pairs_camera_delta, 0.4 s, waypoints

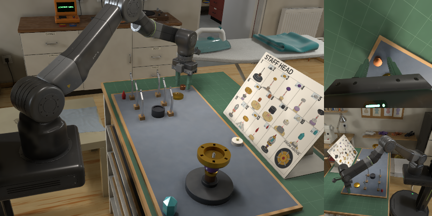R 99 -109 1485, -4 87 50, 78 34 -53, 50. Base. Camera 1539, 4 -87 -50

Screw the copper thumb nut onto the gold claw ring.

position x=+0 y=+0 z=+0 grip=-40 | base forward=+0 left=+0 turn_left=+0.0
